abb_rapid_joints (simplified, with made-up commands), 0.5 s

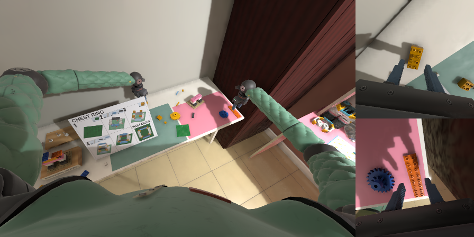R joints 36 40 -44 80 -129 87 -6, 821 -389 53, 0 0 -100, 51 -86 0, 45. L joints 73 45 -105 81 -99 62 17, 825 350 64, 0 0 -100, -39 -92 0, 45. Torso joints 858. Base. Head 5 55. Camera 138 6 845, 56 5 -83, 9 -100 0
T_ROB_R: MoveAbsJ [36.3,39.9,-44.3,80.0,-128.7,87.1,-5.8], v10, fine, tool0;
T_ROB_R: g_MoveTo 45.3;
T_ROB_L: MoveAbsJ [72.9,45.3,-104.6,81.3,-99.4,61.8,16.8], v10, fine, tool0;
T_ROB_L: g_MoveTo 45.3;
Set_torso [858.0];
Set_base [0.0,0.0,0.0];
Set_head [5.0,55.0];

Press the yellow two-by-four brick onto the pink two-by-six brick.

T_ROB_R: MoveAbsJ [36.3,39.9,-44.3,80.0,-128.7,87.0,-5.8], v10, fine, tool0;
T_ROB_L: MoveAbsJ [70.5,43.0,-105.6,77.2,-99.5,58.7,15.8], v100, fine, tool0;
